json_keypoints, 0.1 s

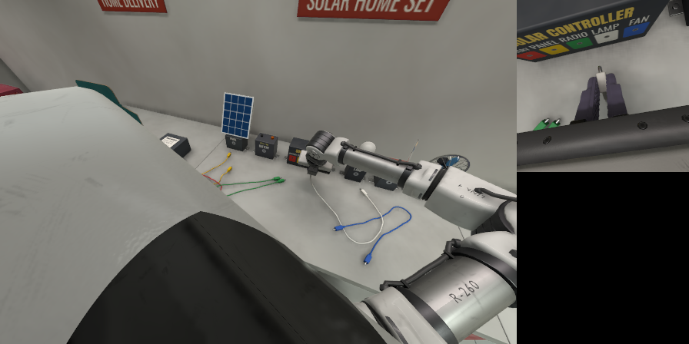R 736 236 56, 44 17 -88, 36 -93 0, 11. Base. Camera 229 56 546, 51 48 -71, 69 -73 0
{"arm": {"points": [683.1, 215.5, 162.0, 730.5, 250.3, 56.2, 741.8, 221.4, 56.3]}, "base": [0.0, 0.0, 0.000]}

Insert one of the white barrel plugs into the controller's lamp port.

{"arm": {"points": [687.7, 217.3, 156.4, 737.0, 247.7, 50.9, 744.5, 228.7, 50.8]}}
